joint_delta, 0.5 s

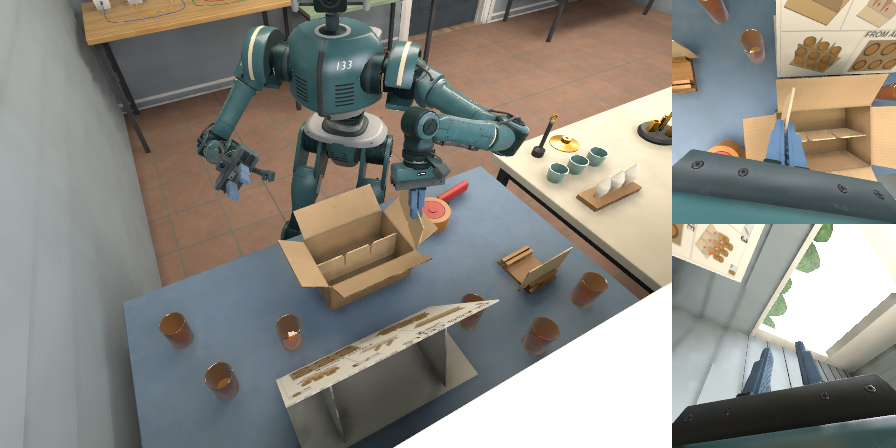R joints 39 24 -40 110 -7 -21 93, 581 -29 351, 79 54 29, -57 46 68, 32. L joints 67 64 -47 118 -107 108 72, 440 332 242, 28 14 -95, 47 -88 1, 2. Torso joints 349. Base. Camera 1081 359 891, -63 -22 -74, -31 95 -2

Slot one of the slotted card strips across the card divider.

R531538469461413587416500 L640369275434493489761498 T501 B500500500
